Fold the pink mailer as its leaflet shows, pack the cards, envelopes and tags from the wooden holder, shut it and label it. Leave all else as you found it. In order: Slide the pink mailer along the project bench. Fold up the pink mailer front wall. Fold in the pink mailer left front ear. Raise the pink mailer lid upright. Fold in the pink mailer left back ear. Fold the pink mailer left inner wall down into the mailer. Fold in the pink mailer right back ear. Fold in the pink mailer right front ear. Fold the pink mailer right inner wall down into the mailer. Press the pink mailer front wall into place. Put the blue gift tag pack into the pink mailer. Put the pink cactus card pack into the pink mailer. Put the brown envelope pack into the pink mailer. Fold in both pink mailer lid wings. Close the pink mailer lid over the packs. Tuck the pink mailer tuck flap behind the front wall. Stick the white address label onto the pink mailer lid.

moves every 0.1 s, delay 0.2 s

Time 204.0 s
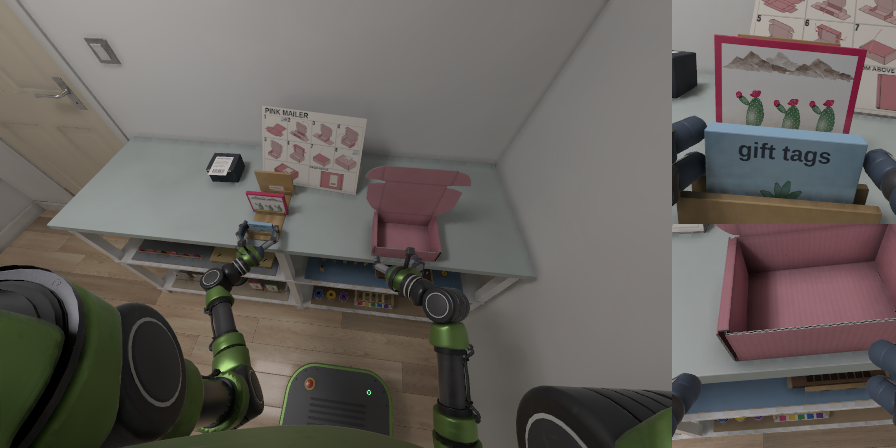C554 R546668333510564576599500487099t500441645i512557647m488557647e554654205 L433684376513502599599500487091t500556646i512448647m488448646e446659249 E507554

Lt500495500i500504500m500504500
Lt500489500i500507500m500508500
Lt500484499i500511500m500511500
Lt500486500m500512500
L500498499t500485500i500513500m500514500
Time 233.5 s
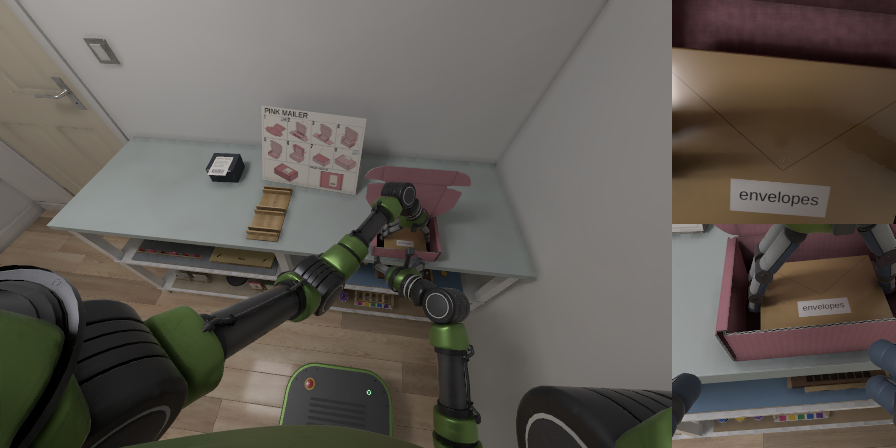C554 R546668333510565576599500487099t500441645i512557647m488557647e553654204 L562687365500600504599501487126t500580643i512420643m488420643e489631299 E507554

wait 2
L499501499t500494503i500504502m500506503
L499497498t500499500i500500501m500500501
L499485498501500500500t500501499i500498499m500498499
L498470496t500503498i500498498m500498498
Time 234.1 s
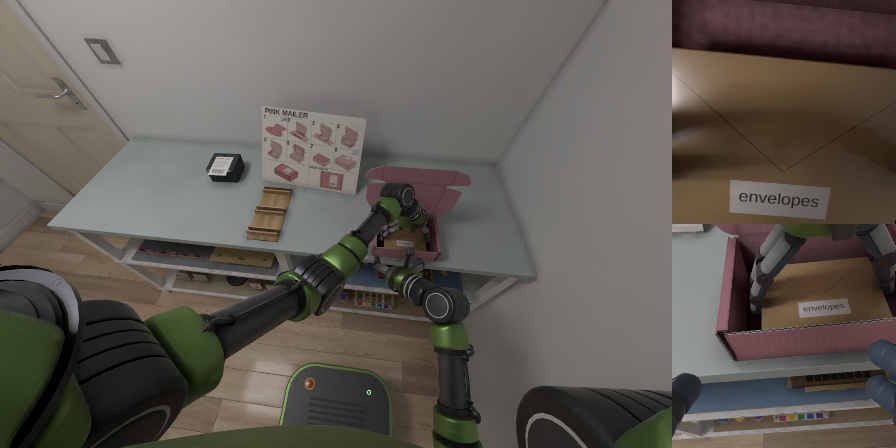C554 R546668333510564576599500487099t500441645i512557647m488557647e554654205 L563688366501600504599500487126t500581643i512420643m488420643e489631300 E507554

L498453494503500500500t500504498i500497497m500497497
L498446492t500507495i500494495m500494495
L498459493502500500500i500495497
L499478496
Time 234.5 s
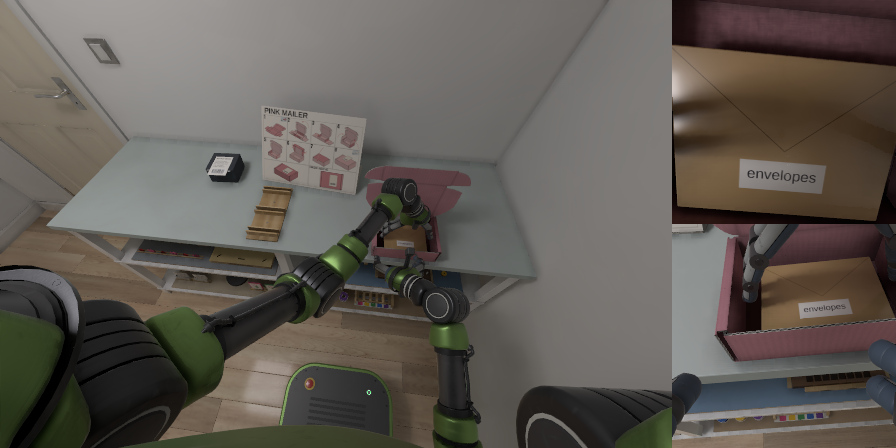C554 R546668333510565576599500487099t500441645i512557647m488557647e553654204 L562680365501600505599500487126t500584641i512418641m488417641e488632298 E507554

hold
hold
hold
Rt500504500i500496500m500496500 L486496500507501498500t500497503i500504503m500503503
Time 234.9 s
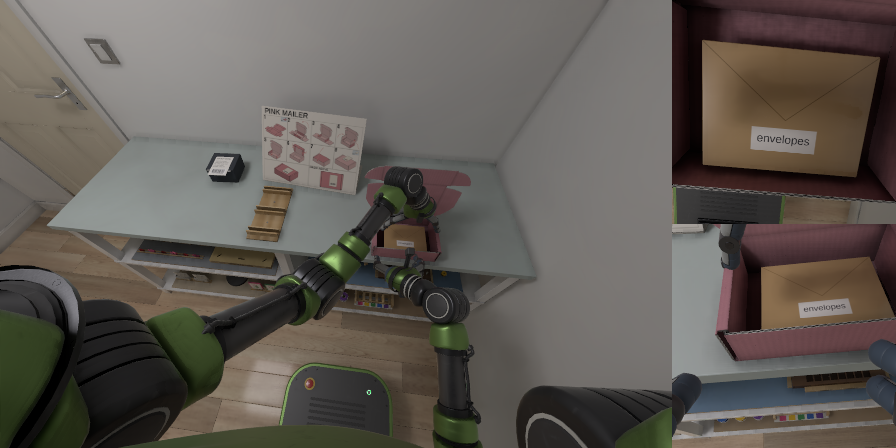C554 R546668333510564576599500487099t500441645i512557647m488557647e553654205 L562670363501600507599500487126t500589636i512413638m488412638e489632298 E507554

Rt500512500i500488500m500488500 L472494500515502497500t500489507i500512507m500510507
Rt500512500i500488500m500488500 L461492499521502496500t500488508i500512508m500511508
Rt500512500i500488500m500488500 L458491499522502495500t500487507i500512506m500513507
Rt500512500i500488500m500488500 L458491500522502495500t500488504i500512503m500513504
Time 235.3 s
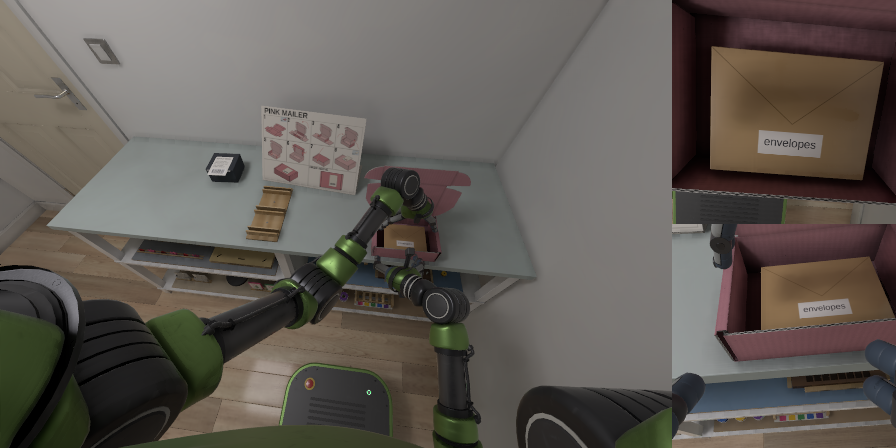C554 R546669333510565576599500487095t500443645i512556647m488555647e553654204 L560669364502599511599500487126t500588638i512414640m488413639e485636295 E507554

Rt500512500i500488500m500488500 L458492500522502495500t500488501i500512501m500514502
Rt500512500i500488500m500489500 L459492500522502496500t500488500i500512500m500513500
Rt500509498i500493499m500493499 L459492500522502496500t500489500i500511500m500511500
Rt500502500i500498500m500498500 L459492500523502496500t500489500i500511500m500511500
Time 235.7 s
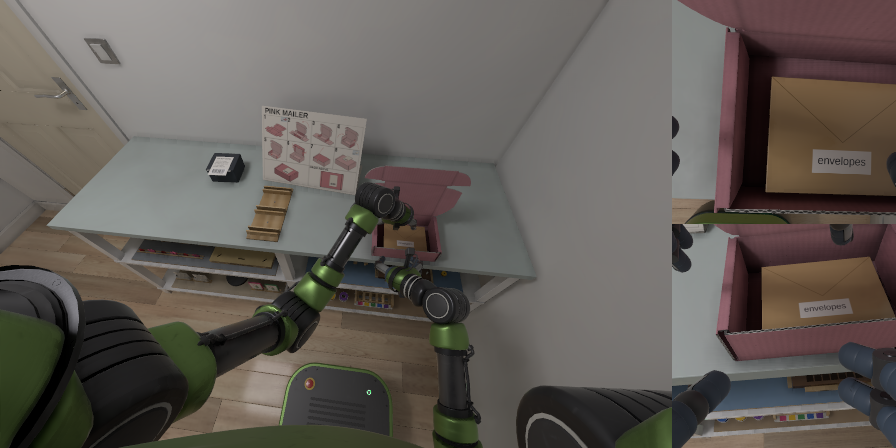C554 R546668333510564576599500487060t500461646i512538647m488538647e554654205 L545666365509592539599497483120t500570646i512433647m488432647e473648283 E507554

Rt500507499i500494499m500494499 L459493500523502496500t500489500i500511500m500511500
R500498502502500500500t500517495i500486497m500486497 L459493500523502496500t500489500i500511500m500511500
R500496506506499500500t500504500i500497500m500497500 L459493501522502496500t500489500i500511500m500511500
R501492514511497500500t500494502i500503501m500504501 L460493501522502495500t500489500i500512500m500511500
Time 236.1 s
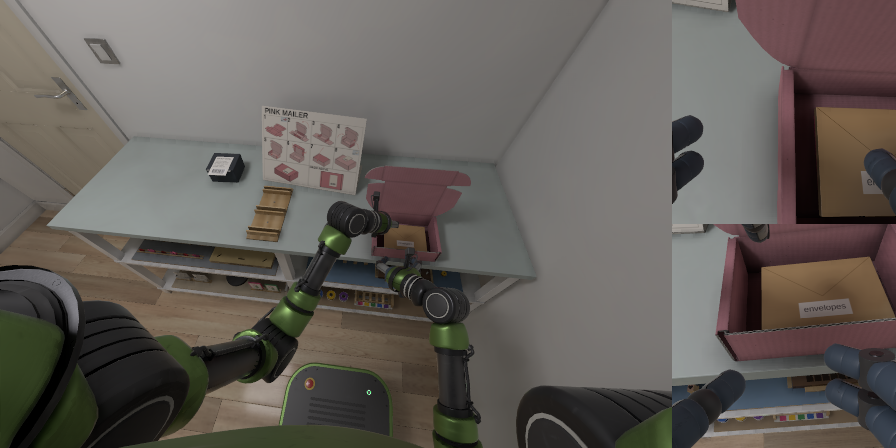C554 R546668333510564576599500487045t500469645i512531646m488531646e554654205 L531663366516577562598497480093t500556646i512446647m488446647e460655270 E507554

R501489521516496499500i500507502m500507502 L460493501522502495500t500489500i500512500m500511500
R502487526520495499500 L460493501523502495500t500489500i500512500m500512500
R502486528522495499500 L460494501523502496500i500506500m500506500
R503486529522495499500 L460494501523502496500t500491498i500507499m500507499
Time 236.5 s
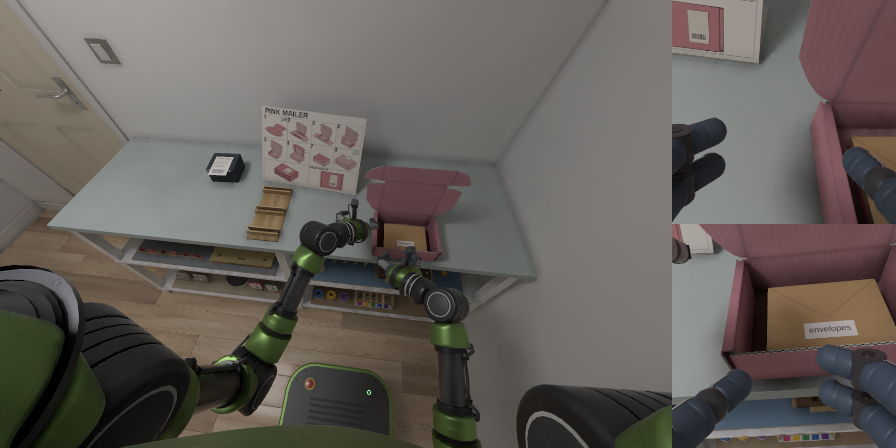C554 R546667336508558581599501489038t500472645i512528646m488528646e553654206 L519661367521560577597496476069t500544646i512458647m488457647e450658256 E507554

R503485530522495500500 L460494501522502496500t500497500i500503500m500503500
R503485530522495500500 L459493501522502495500t500491498i500508499m500508499
R503485530523495500500 L460493502523502495500t500479494i500517496m500517496
R503486529523495499500 L460493502523501495500t500495499i500504499m500504499
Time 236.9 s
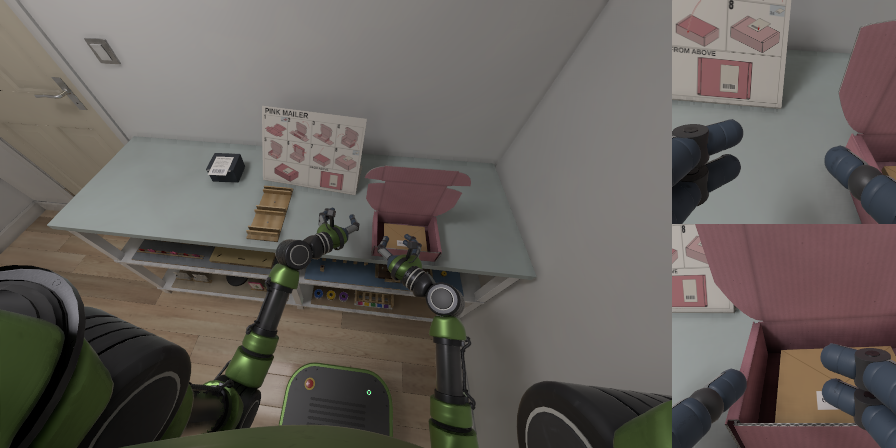C554 R547661348503533594600501496044t500469646i512530647m488530647e552655210 L504658368527534590596498472048t500533645i512468646m488467646e444658244 E507554

R503486528522495499500 L462493502522501496500t500507502i500495501m500496501
R502490519515497499500 L473495501516501497500
R501494509 L486496500t500507502
hold
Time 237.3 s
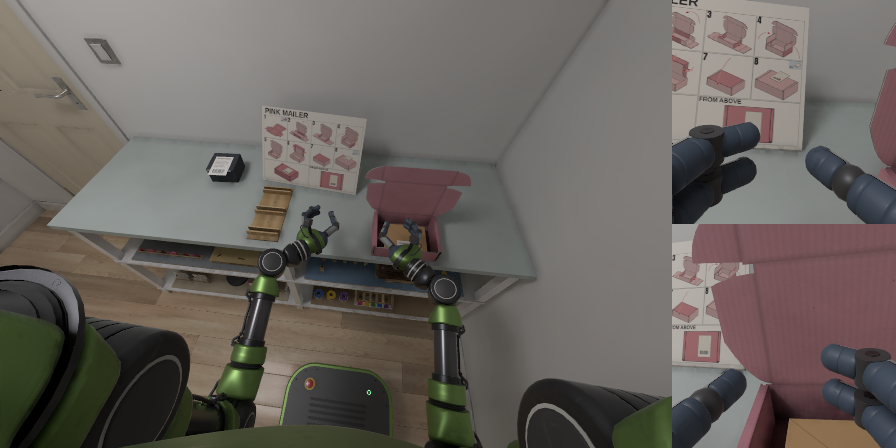C554 R548656357498510599600501502044t500469646i512530647m488530647e553657219 L492655369530511595595499470027t500521643i512478645m488477645e444658237 E507554

R500499499501500500500
hold
hold
hold
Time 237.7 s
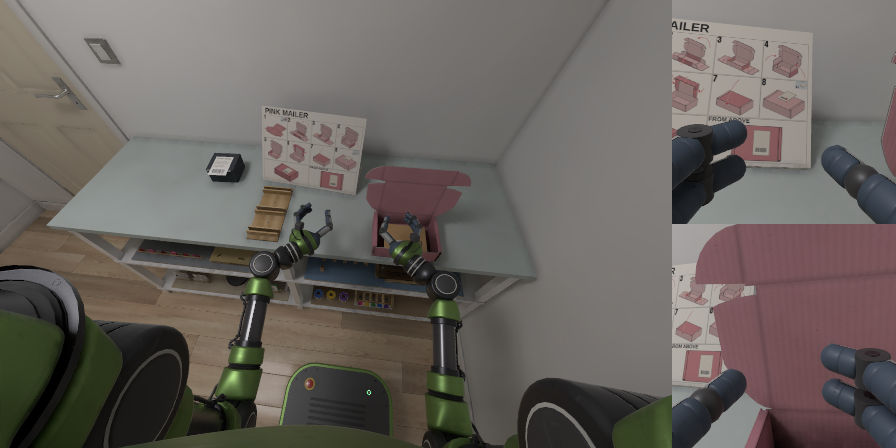C554 R549654361496500600600500504044t500469646i512530647m488530647e553658221 L486654370531500595595500469044t500531646i512470646m488470646e445658236 E507554

hold
hold
R499498498
L501499498
hold
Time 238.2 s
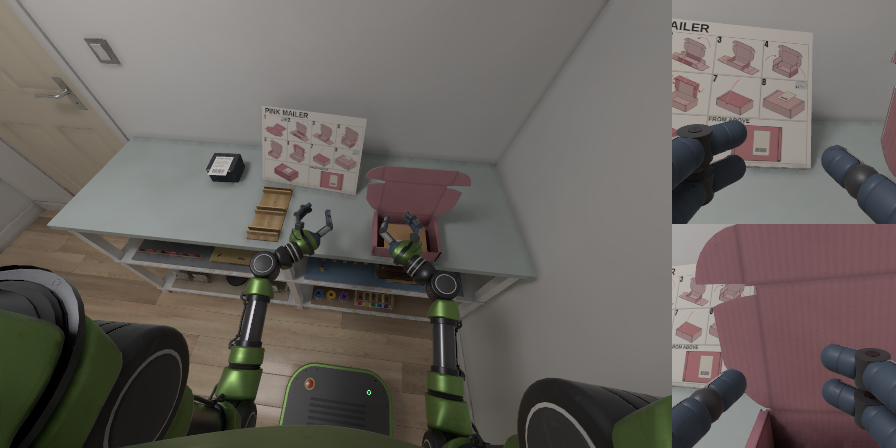C554 R549654361496500600600500504044t500469646i512530647m488530647e553658221 L486654370531500595595500469044t500531646i512470646m488470646e445658236 E507554

hold
hold
B500499500
B501492500
B503479500
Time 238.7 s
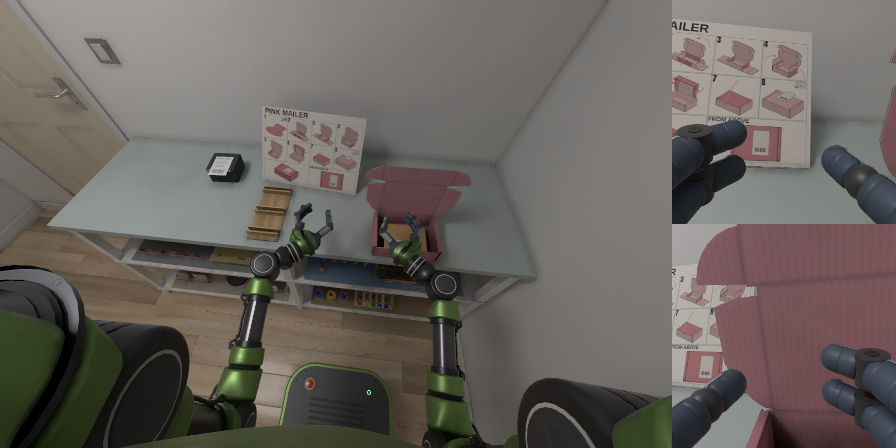C554 R549654361496500600600500504044t500469646i512530647m488530647e553658221 L487654370531500595595500469044t500531646i512470646m488470646e445658236 E507554

B505463500
B506450501
L506499499 B507442501
B508439501
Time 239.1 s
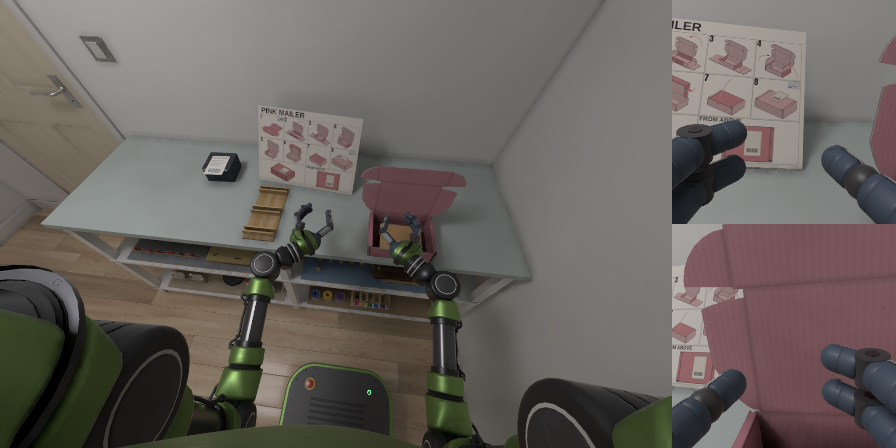C554 R550654361496500600600499504044t500469646i512530647m488530647e556658221 L488654370531500595595500469044t500531646i512470646m488470646e448658236 E507554

B508442500
B507449500
B505460500
B503473500
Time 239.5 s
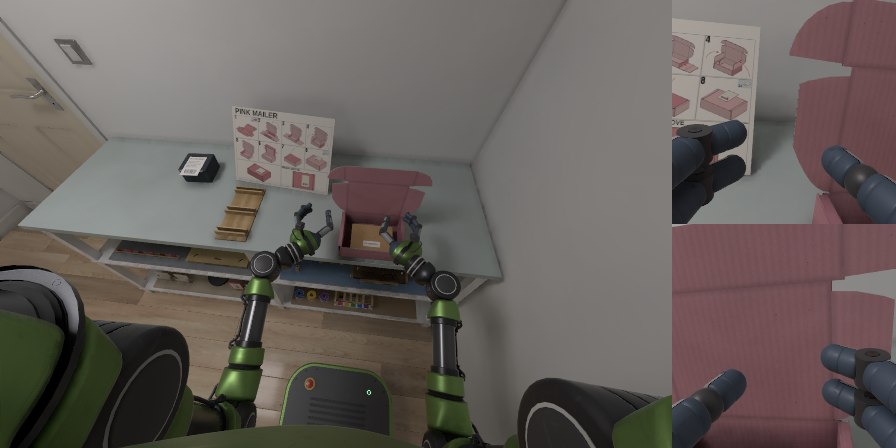C554 R548654361496500600600500504044t500469646i512530647m488530647e552658221 L486654370531500595595501469044t500531646i512470646m488470646e443658236 E507554

hold
hold
hold
hold
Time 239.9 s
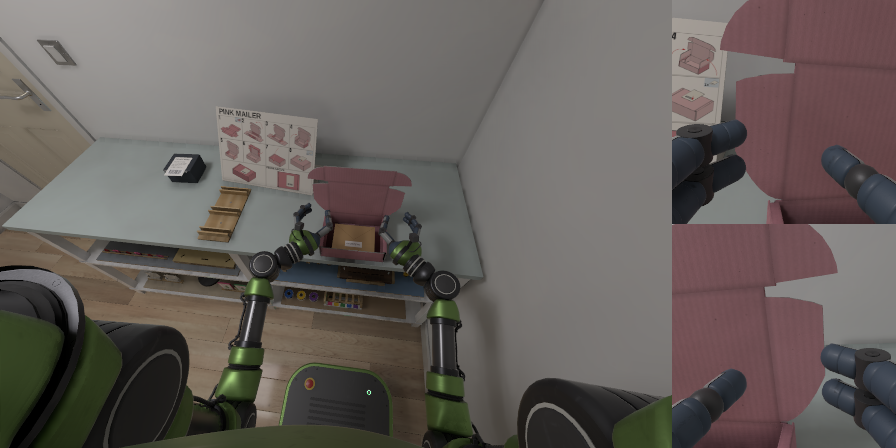C554 R547654361496500600600500504044t500469646i512530647m488530647e551658221 L486654370531500595595501469044t500531646i512470646m488470646e443658236 E507554

hold
hold
hold
hold
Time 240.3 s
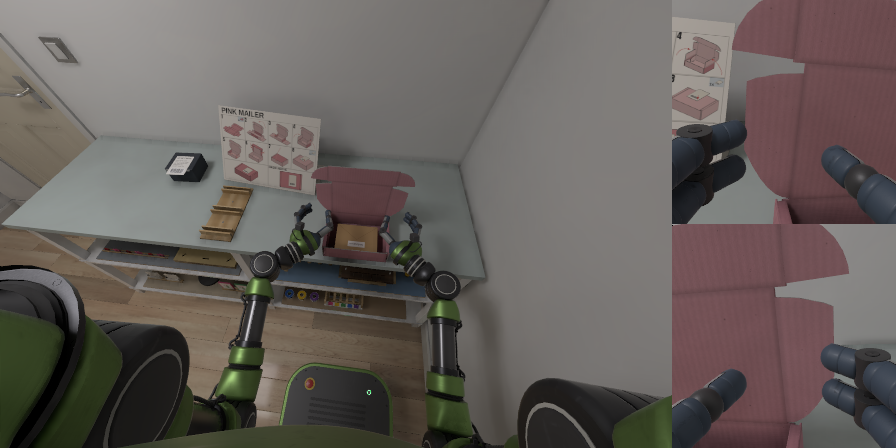C554 R549654361496500600600500504044t500469646i512530647m488530647e554658221 L487654370531500595595500469044t500531646i512470646m488470646e446658236 E507554

hold
hold
hold
hold
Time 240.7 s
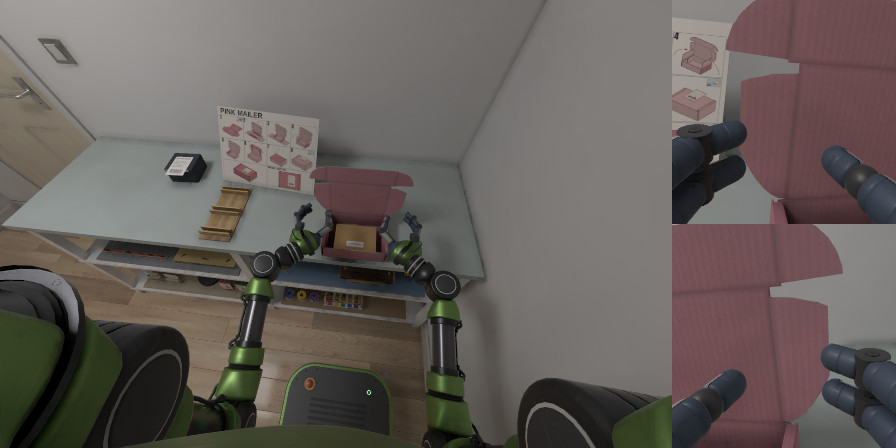C554 R548654361496500600600500504044t500469646i512530647m488530647e553658221 L487654370531500595595500469044t500531646i512470646m488470646e445658236 E507554

hold
R503497505496495500500 L498497505495505501500
R507495510491490500500 L496495511491509502500
R511494516487487500500 L494494517487512503500
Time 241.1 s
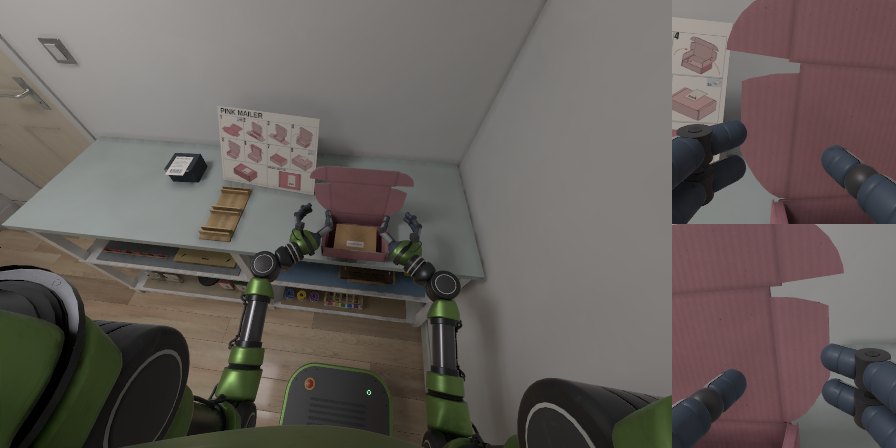C554 R548654361496500600600500504044t500469646i512530647m488530647e553658221 L487654370531500595595500469044t500531646i512470646m488470646e445658236 E507554

R512495517485486500500 L495495518485513503500
R512495517485486500500 L495495518485514504500
R512494516485486500500 L494494518485514504500
R511494516485486500500 L494493517486513503500
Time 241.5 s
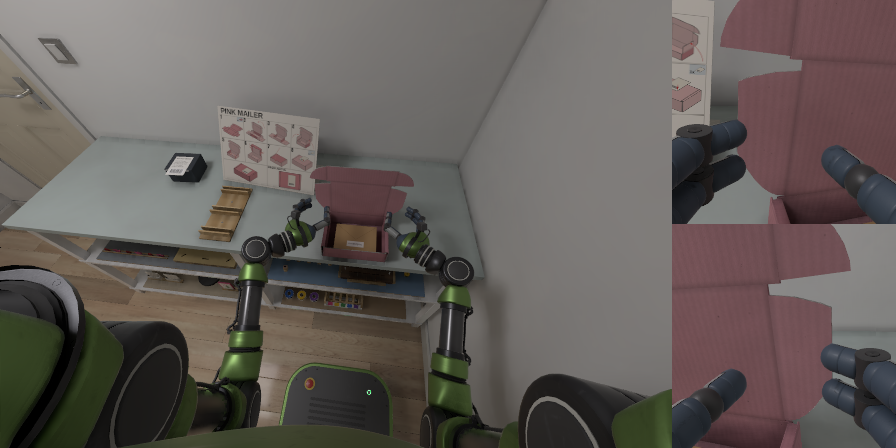C554 R551653366483512598599502517044t500469646i512530647m488530647e555659232 L486653374542513590591498458044t500531646i512470646m488470646e446659246 E507554

R510494515486487500500 L495494515487511503500
R507496511490491500500 L497496510491508502500
R504497505
L499499500
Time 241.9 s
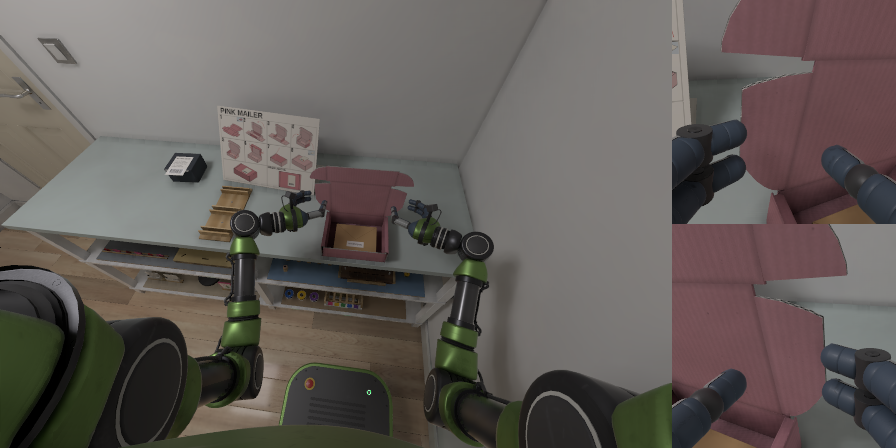C554 R555652371467529590594507533044t500469646i512530647m488530647e561657248 L484652380555529579583493445044t500531646i512470646m488470646e445658262 E507554

hold
hold
R500500509501498500500 L501499510501502500500
R501500520501496500500 L504499520501504500500
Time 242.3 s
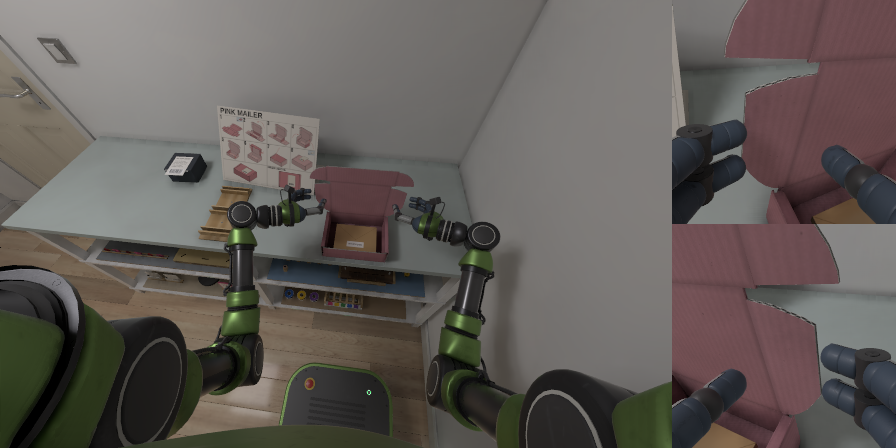C554 R556651372463533587593508536044t500469646i512530647m488530647e562657252 L484651381557533575581492442044t500531646i512470646m488470646e444657266 E507554

R499499527501494500500 L507499527501506500500
R496500527501494500500 L510500525501506500500
R489499520501497499500 L515500517501503500500
R483499511500501498500 L519499507500499501500
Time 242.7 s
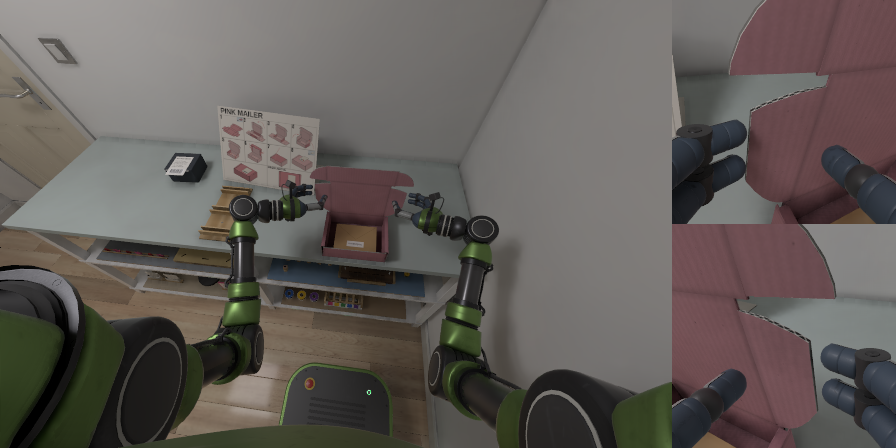C554 R556651378460532586592508539044t500469646i512530647m488530647e565655258 L485651387560532573579492439044t500531646i512470646m488470646e444655273 E507554

R481498503498508498500 L520498499498492503500
R483498499496513497500 L516497495496487504500
R487498497494518497500 L512498494495482504500
R490498496493520496500 L509498493495480505500
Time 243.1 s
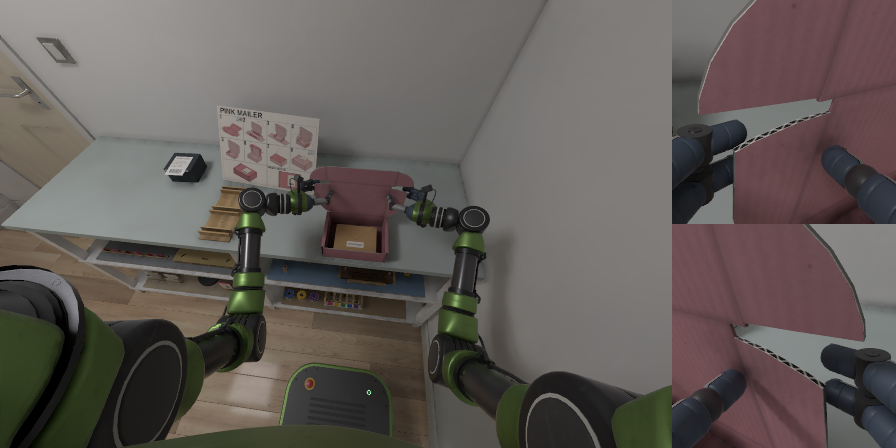C555 R552651383459532585591507541044t500469646i512530647m488530647e564654261 L490651391561533572578493438044t500531646i512470646m488470646e445654276 E507554

R491499495493521496500 L508498493495479506500
R491499494494520494500 L507498493496480507500
R491499494495519493500 L508499492496480508500m500503500
R490499494495519492500m500496500 L508499492497481509500m500505500
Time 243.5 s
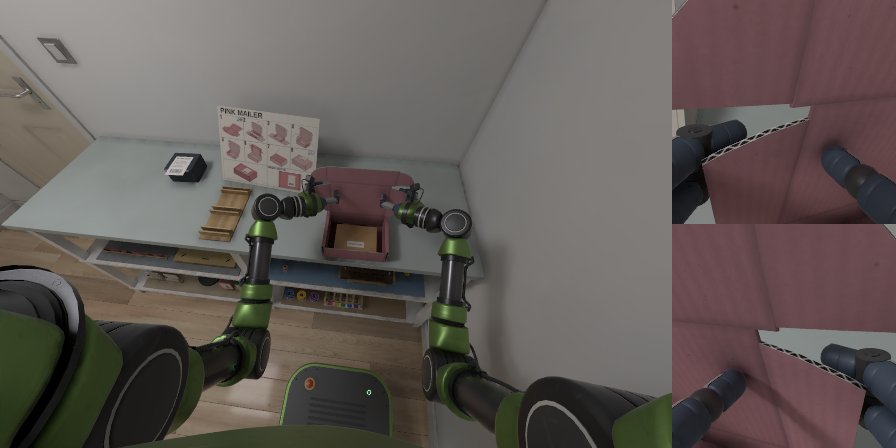C554 R548651383482541589598505518045t500469646i512530647m488532647e560656255 L494651389540541582591495458046t500531646i512470646m488467647e448656269 E507554

R489499495495518491500 L510500492497482510500
R487499495495517491500m500494500 L511500493497484509500i500502500m500507499
R485499496495514493500i500498500m500494499 L513499494497486508500m500507499
R484499498495511495500m500494499 L515498495496489507500i500503500m500507499
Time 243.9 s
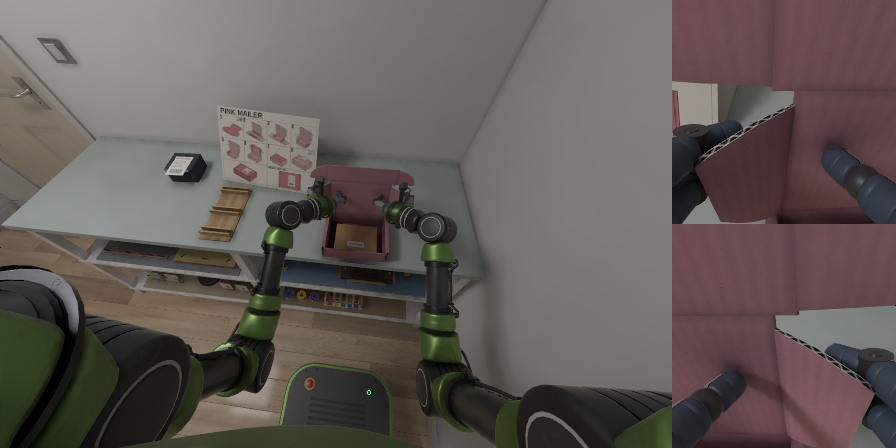C554 R545652381506548588600496495047t500469646i512532647m488534647e556657251 L496652387516548586598504480047t500531646i512468647m488466647e450657265 E507554

R485498499492506498500i500497500m500494499 L514497496493494504500
R487497500489501502500 L513496497489499501500m500507499
R491496501486496506500i500499500m500492499 L509496498485504497500i500501500
R495495501485493510500i500498499m500492498 L505495500483507494500m500508499
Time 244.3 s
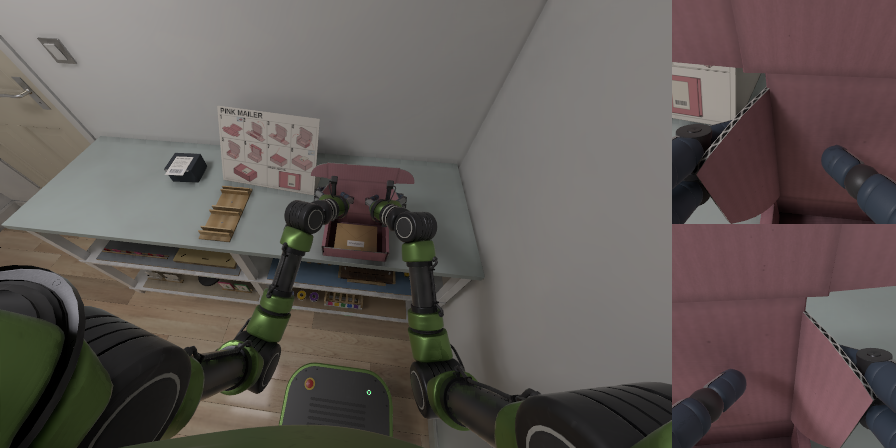C554 R542652380521551583598489482046t500469646i512531647m488533647e554657253 L499652386501552586599511493046t500531646i512469647m488467647e453657267 E507554

R499494501484491512500 L501494500482509491500
R501493500484489514500i500497499 L499494500481510490500m500507498
R502493499485488514500 L499493500482512489500m500506498
R502493499486487514500i500497500 L498493500483513490500i500503500
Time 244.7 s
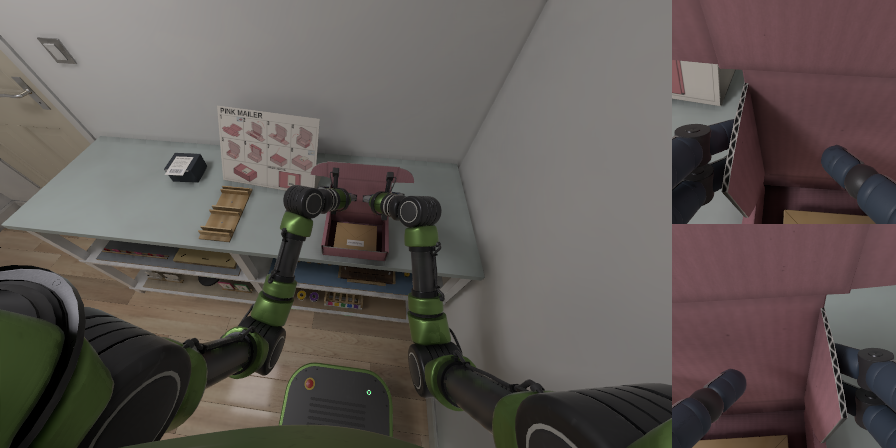C554 R539651381513565575599494487045t500469646i512532647m488531647e554654262 L502651385506565576599506487045t500531646i512468647m488470647e455654275 E507554

R501495499489485512500 L498494499486515491500
R500495498492485510500 L499495498490515493500
R500497498495488506500 L500497498494512495500m500504499
Li500504499
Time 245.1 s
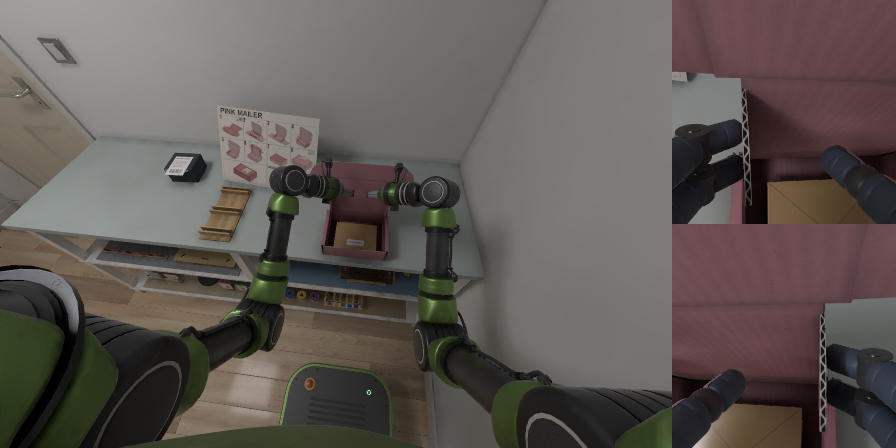C554 R539649380490578562599511502045t500469646i512531646m488530646e558651271 L502649385525578557596489473045t500531646i512468647m488471646e454651285 E507554

Li500505499
Ri500495500
Rm500496500 Li500506499m500503500
R498499498i500494500 L501499498501501500500i500507499m500502500
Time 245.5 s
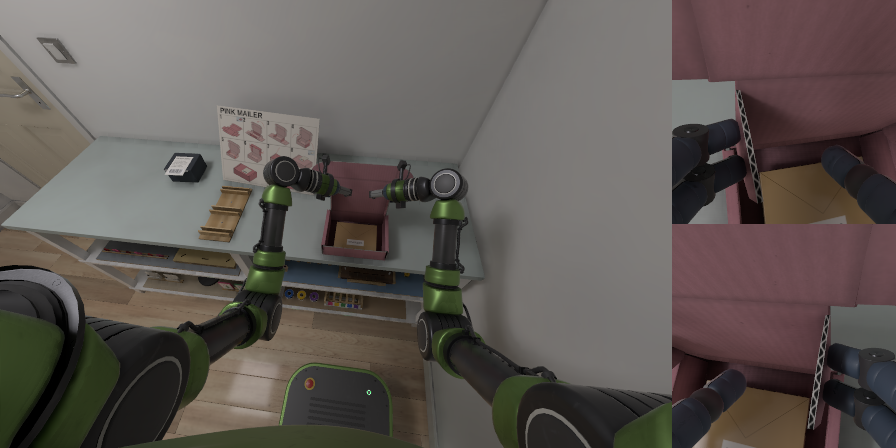C555 R539649380480580557598517511045t500469646i512532647m488529646e560649275 L502649385534580550592483465045t500531646i512467647m488471646e453649289 E507554

R498500493503500500500i500494499 L500500493503501499500
R497502486507500500500m500497500 L500502487506501499500
R497505481511500499500i500493499 L500504482511501499500i500508498
R496506479514499499500i500493499 L500506479514501498500m500502500
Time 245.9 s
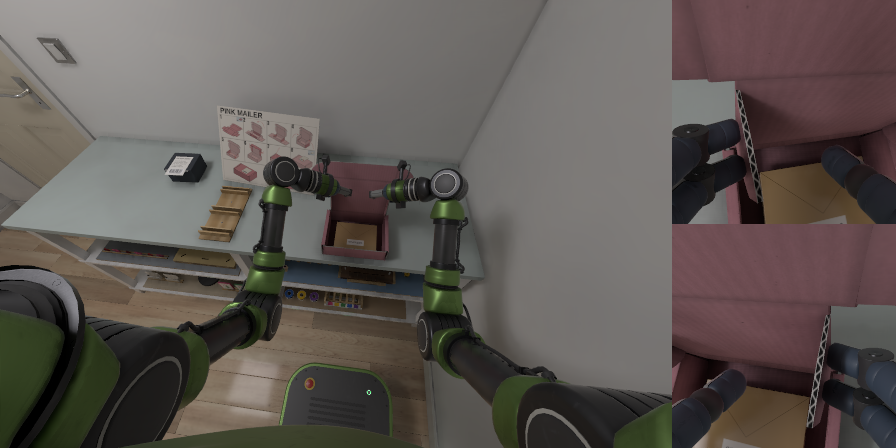C555 R539649380480580557598517511045t500469646i512532647m488529647e560649274 L502649385534580550592483465045t500531646i512467647m488471646e453650288 E507554

R496508480515499498500i500493498m500498499 L499508479516501498500i500509498m500501500
R496509481516499498500 L499509480516501498500
R497511482516499498500i500492498 L499510482516501498500
R497511483516499498500m500499500 L499511482516501498500i500509498
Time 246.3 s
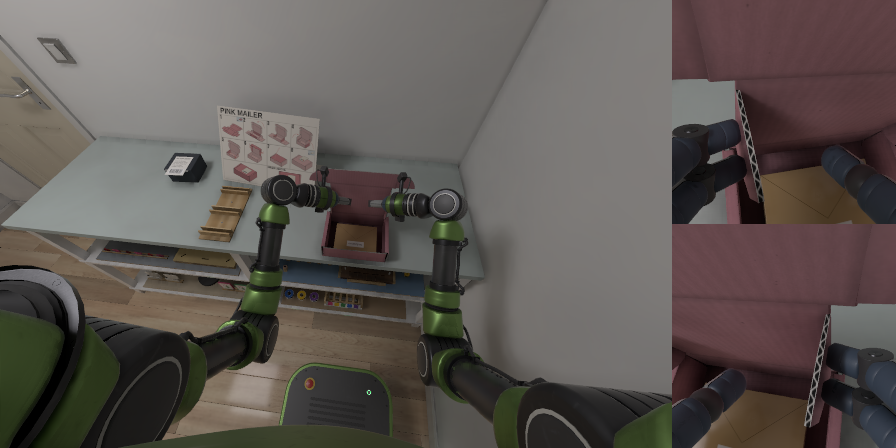C554 R539650374481572567598514512045t500469646i512532647m488529647e558654262 L501650379535572559592486463045t500531646i512468647m488471646e451654276 E507554

R497512483515499498500 L499512483515501498500m500500499
R497513484514499499500m500501500 L499513483515501498500i500509499m500499500
R497514484514499499500 L500513484514501498500i500509499
R497515485514499499500 L500515485514501498500
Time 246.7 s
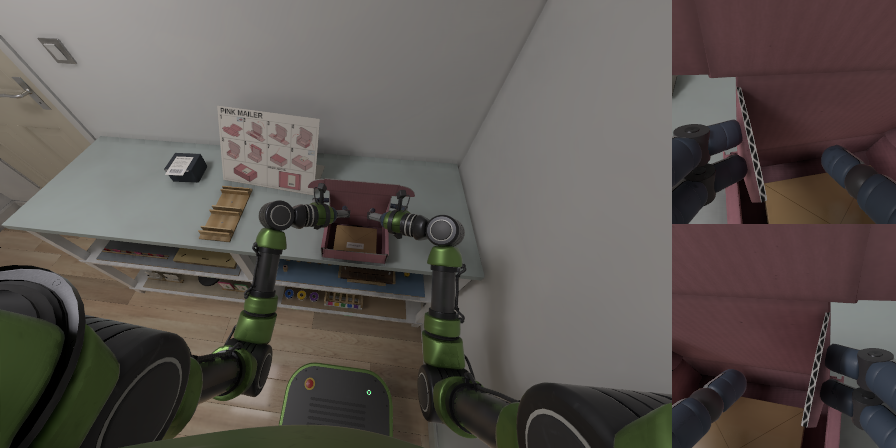C554 R538654369484557580599508515044t500469646i512531646m488528646e557658248 L500654374537557573591492460044t500531646i512469646m488471646e449658262 E507554

R496517485514499499500m500501501 L500516485514501498500
R496518484514499499500 L500519484514501498500i500510499m500499500
R496521484514500499500i500492500 L500521483513501498500
R497523485514500499500 L500523484513501498500
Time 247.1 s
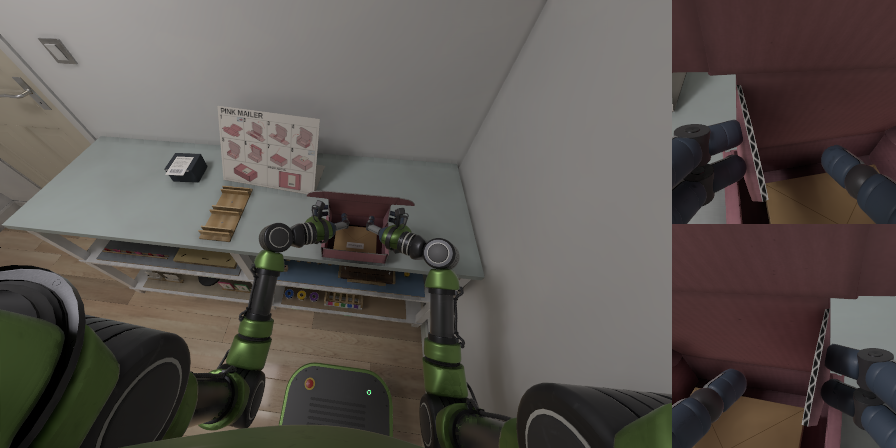C554 R537658364484544589599503516044t500469646i512531646m488529646e555659235 L500658369538543582591497459045t500531646i512469646m488470646e446659250 E507554

R497523486513500499500 L500523486513501498500
R498523488512499499500 L500523488512500497500
R498522490512499500500 L500522489511500497500
R498522491511499500500i500491499 L500522491511500498500i500509499
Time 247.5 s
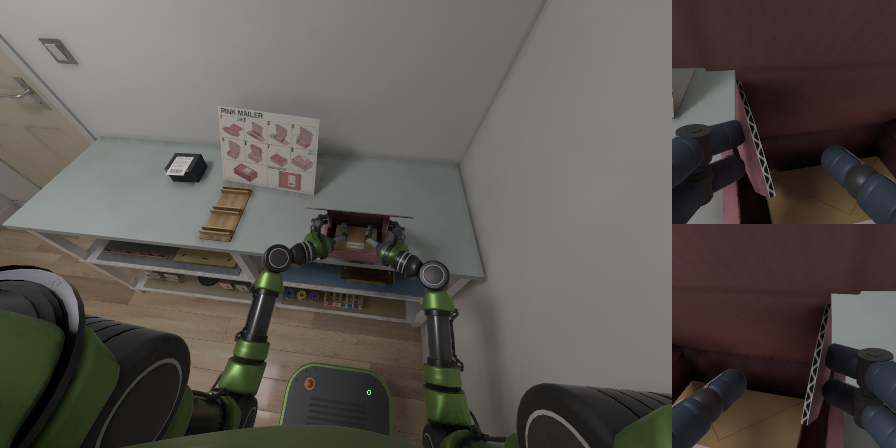C554 R537663360486530594599500515045t500469646i512531647m488530647e554658224 L499663365539531587591500459045t500531646i512470646m488470646e444658239 E507554

R499521492511500500500 L500521492511501498500
R499520494510500499500 L500520494510501498500i500508499
R499516495508499499500 L499516495508501499500
R500512497505499500500 L498511497505500499500i500507500
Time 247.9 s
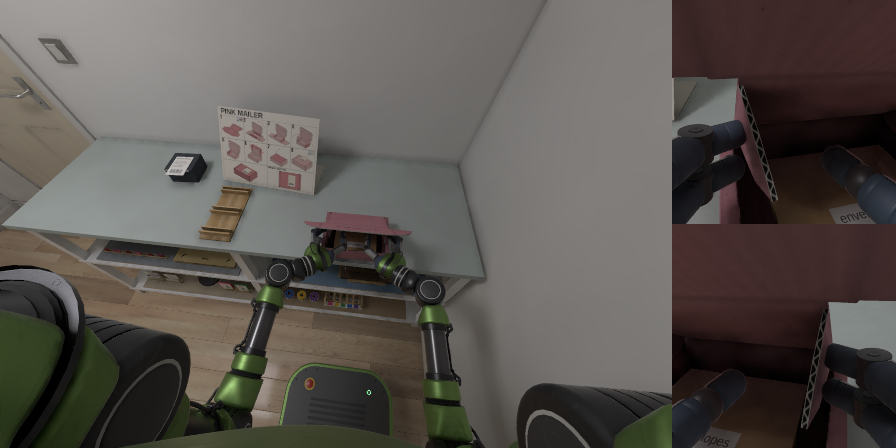C554 R536671356486516598599496515044t500469646i512531647m488530647e554657218 L499671361539516591591504460044t500531646i512471646m488470646e442657233 E507554

R504506497503499500500 L495506499
R509502498 L491501499
R514496496 L486496500501501500500
R517493495i500495499 L483493499i500504499
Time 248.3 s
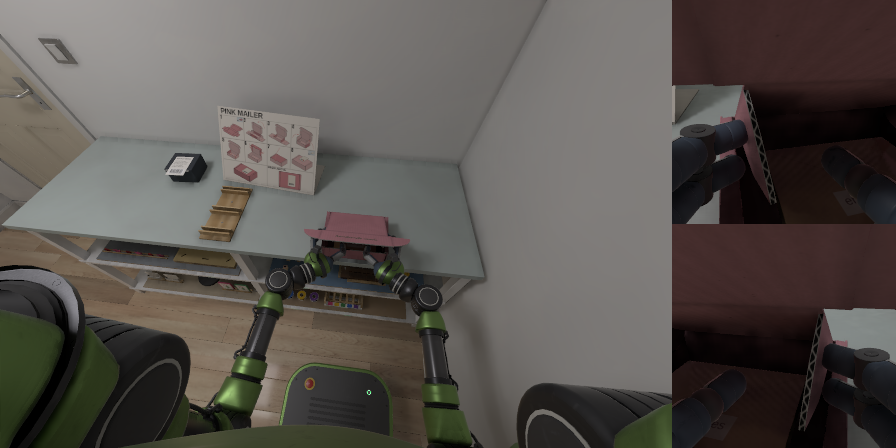C554 R537675355486508599599495515044t500469646i512529647m488530647e554657217 L498675360539508592592505460044t500531646i512472647m488470646e442657232 E507554

R514493495i500501500 L486493499i500500499
Ri500506501 Li500495500
Ri500506501 Li500494500
Ri500505501
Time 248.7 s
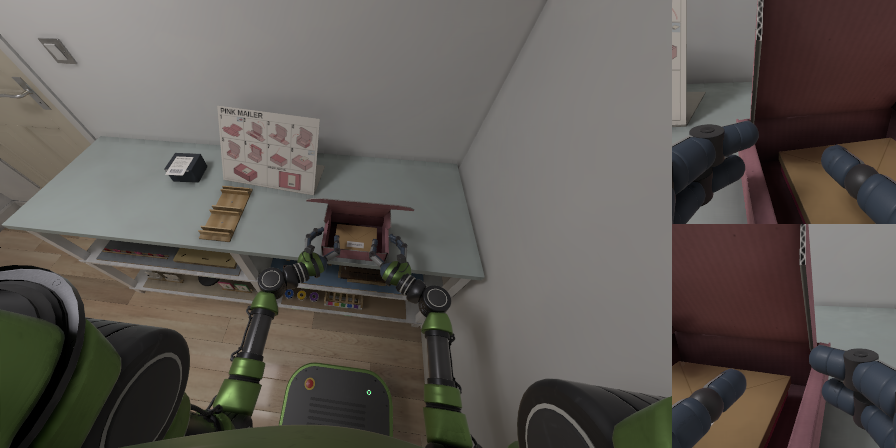C554 R542673353485508599599494515041t500469646i512524646m488530647e552657217 L493673360540508591591506459041t500531646i512476646m488470646e444657231 E507554

Ri500503500 Li500497500
hold
hold
R504483488493501501500 L493483489493499501500
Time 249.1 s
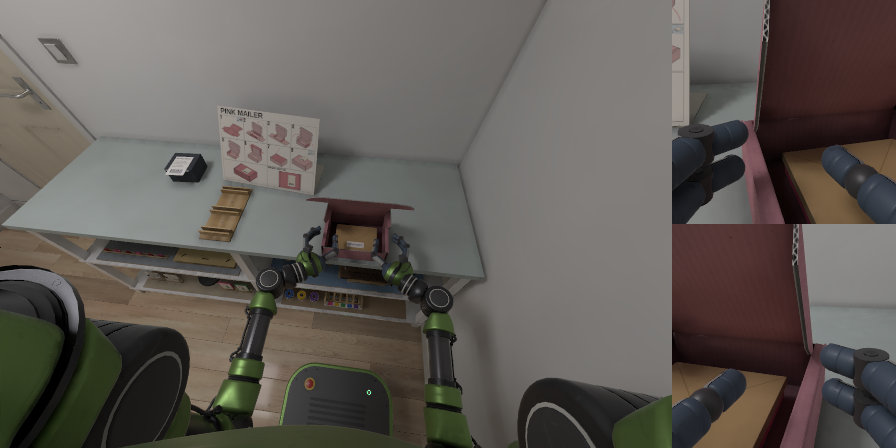C554 R542673353485508599599494515044t500469646i512530647m488530647e552657217 L492673360540508591591506459044t500531646i512471646m488470646e444657231 E507554

R508466478487503501500 L488466480486498502500
R511450472482504501500 L484450475482497503500
R510446474480504501500 L485446477481496504500
R508444482480503501500 L488444485480496505500
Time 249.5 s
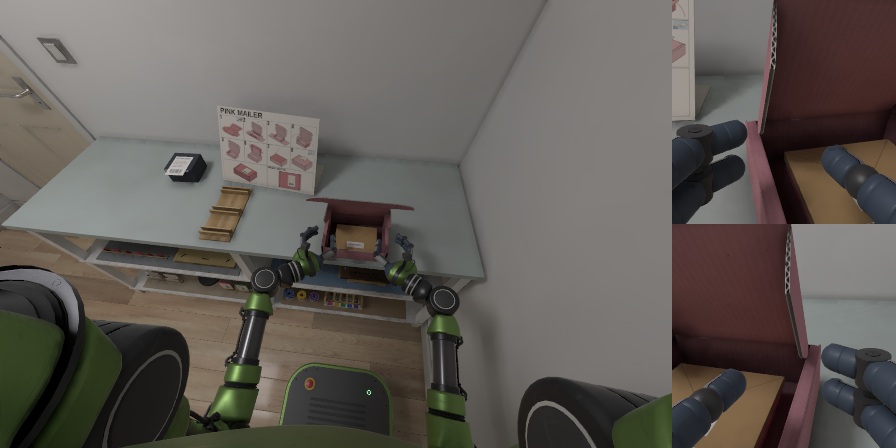C554 R544667349487517598599497514044t500469646i512531647m488530647e551656213 L490667356539517590592503460044t500531646i512470646m488470646e444656227 E507554

R507444491479504500500 L491444494480496505500
R505443501479504499500 L495443503480496506500
R503443510479504498500 L499444510481496507500
R501445519480504497500 L503445518481495508500
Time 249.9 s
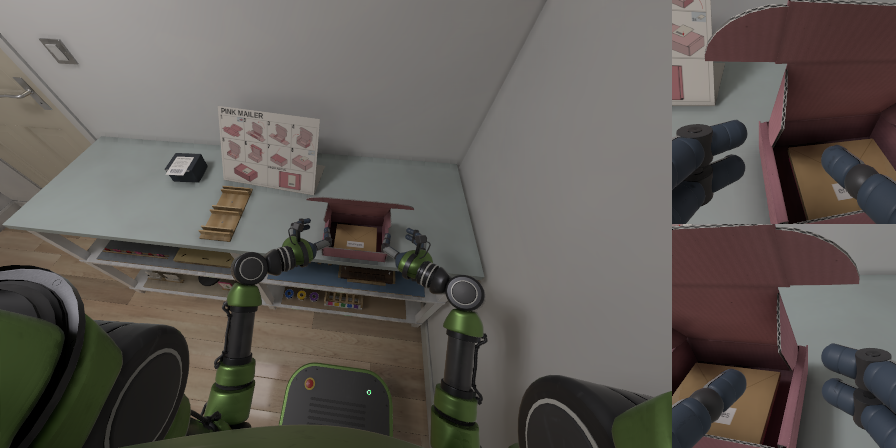C554 R546648343490540591599500510044t500469646i512531647m488530647e551656214 L486648352533540585593500464044t500531646i512470646m488470646e444656228 E507554

R499449527481505496500 L507449526482495508500
R497457536481505495500 L511457534482495509500
R495466541481505495500 L515466539482495510500
R493481542480504494500 L517481539482496510500
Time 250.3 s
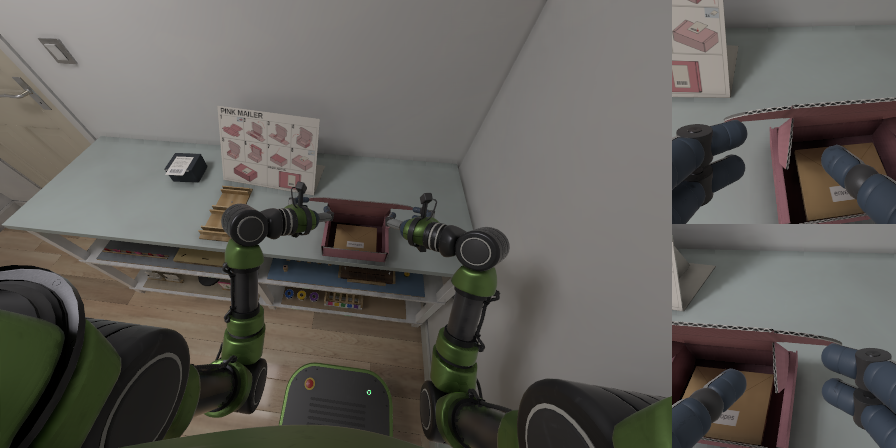C554 R547630350497560580600498505044t500469646i512531647m488530647e557658242 L487630358524560576595502468044t500531646i512470646m488470646e447658257 E507554

R492497538481504494500 L517497535483496510500
R493517529481503495500 L514518526483497509500
R494531518482503496500 L510531517484497509500
R496527509488502497500 L506527508489499506500
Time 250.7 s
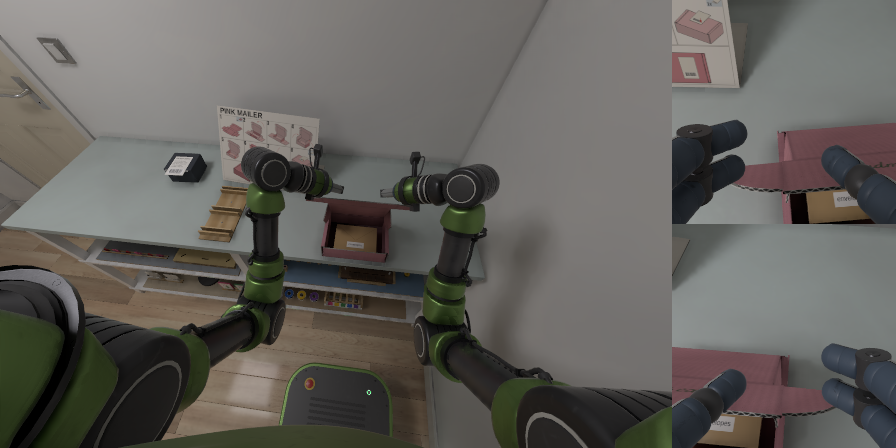C555 R545625363505577563600492501044t500469646i512531647m488530647e558650273 L492625370512577562596507472044t500531646i512470646m488470646e455650287 E507554

R498515503
R499504500
L500500498
hold
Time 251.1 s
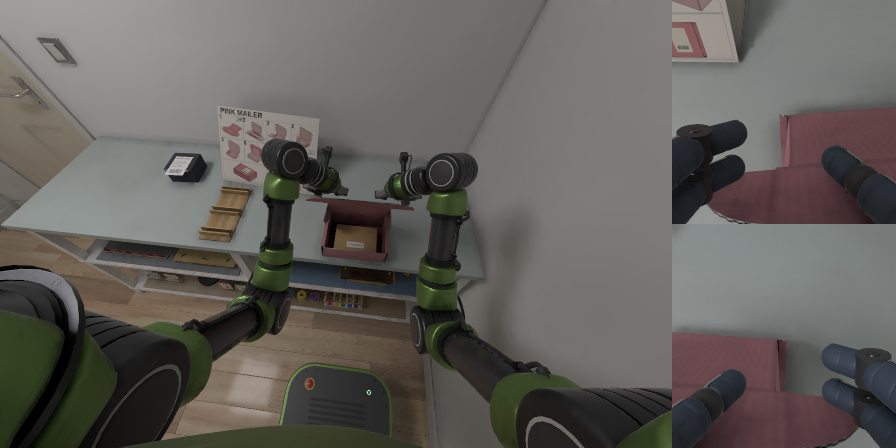C555 R544634367509585552599489500044t500469646i512531647m488530647e556647278 L494634373505585552596511473044t500531646i512470646m488470646e458647292 E507554

R500500498 L500501498
R499505492 L499505492
R498511484 L498511484501499499500
R497518475502500500500 L497518475502499499500
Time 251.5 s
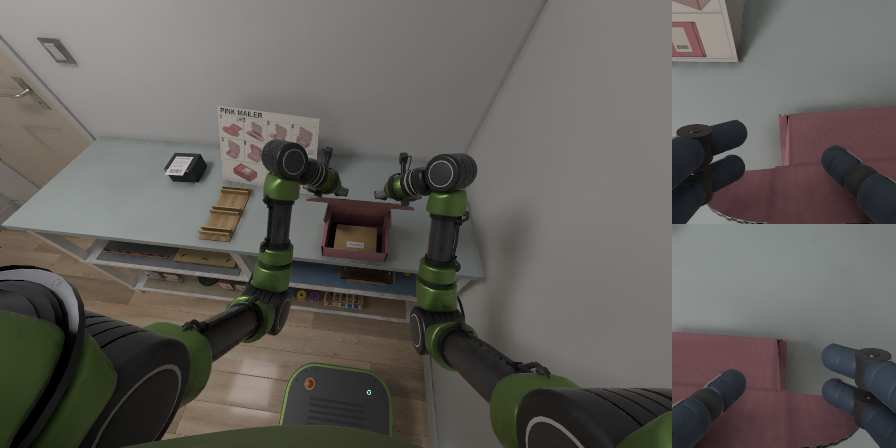C554 R544634367509585552599489500044t500469646i512531647m488530647e556647278 L494634373506585552596511473044t500531646i512470646m488470646e458647292 E507554

R497523470503501500500 L496523470503498499500
R496526468504501500500 L496526468504498499500
R496528468505502500500 L496528468505498499500
R496529469505502500500 L496529469505498499500
